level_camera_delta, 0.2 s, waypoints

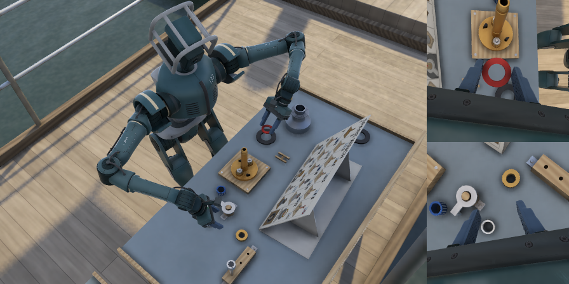R -71 1340 701, 48 87 10, 20 0 -98, 61. L 148 1258 1082, -44 84 -33, -61 0 79, 49. Base. Camera 1458, -5 78 63, 100 7 0

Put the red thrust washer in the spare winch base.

R500499500500500500500 L460497464499500500491 B500500500
